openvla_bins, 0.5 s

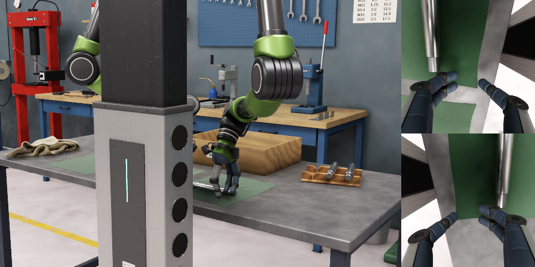R 70 168 1479, 0 98 17, 59 -14 79, 35, tips 0 -27 145, 12 26 146, -12 26 147. L -87 149 1591, 0 98 18, -60 14 -79, 36, tips 0 27 145, 12 -26 147, -12 -26 147. Base. Camera 458, 0 -99 -17

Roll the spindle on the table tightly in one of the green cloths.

128 129 128 128 128 128 67 128 130 128 128 127 128 128 127 128 129 129 129 128 128 128 71 128 127 128 128 129 128 128 129 128 128 128 128
